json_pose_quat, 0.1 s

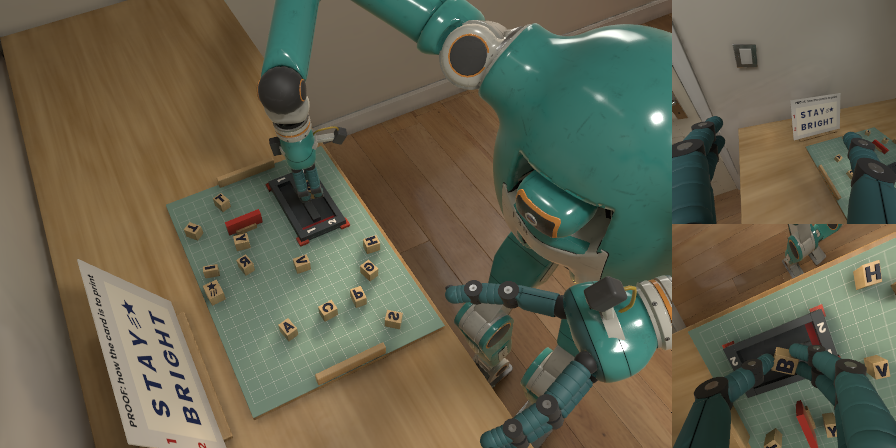R 334 -369 79, -13 2 -99, 57 82 -6, 18, tips 0 -19 145, 12 14 145, -12 19 147. L 519 135 382, 77 -54 -35, -58 -82 0, 126, tips 0 75 145, 12 -74 147, -12 -74 147. Base. Camera 759 251 904, -38 -49 -78, -75 66 -5
{"right": {"position": [0.334, -0.369, 0.079], "rotation": [0.064, -0.297, -0.953, 0.011], "gripper": 0.018, "thumb": [0.000, -0.019, 0.145], "index": [0.012, 0.014, 0.145], "middle": [-0.012, 0.019, 0.147]}, "left": {"position": [0.519, 0.135, 0.382], "rotation": [0.173, 0.782, -0.248, 0.545], "gripper": 0.126, "thumb": [0.000, 0.075, 0.145], "index": [0.012, -0.074, 0.147], "middle": [-0.012, -0.074, 0.147]}, "base": [0.000, 0.000, 0.000]}

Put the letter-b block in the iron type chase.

{"right": {"position": [0.324, -0.392, 0.079], "rotation": [0.069, -0.496, -0.865, 0.031], "gripper": 0.003, "thumb": [0.000, -0.016, 0.144], "index": [0.012, 0.015, 0.146], "middle": [-0.012, 0.014, 0.145]}}
